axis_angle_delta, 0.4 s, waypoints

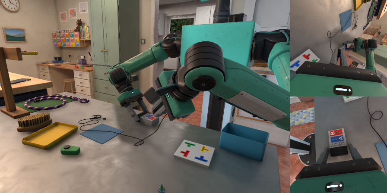R 460 -165 23, -3 65 -76, 100 5 0, 66. L 616 22 139, -29 -68 -68, -28 -62 74, 9. Camera 1002 281 318, -75 -59 -28, -62 78 1

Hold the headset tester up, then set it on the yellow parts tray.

right position: 0.1 0.6 -0.6; rotation: -0.57 -0.12 0.81 0.8
left position: -0.1 -0.1 0.0; rotation: 0.13 0.99 -0.06 0.2; gripper: 0.0
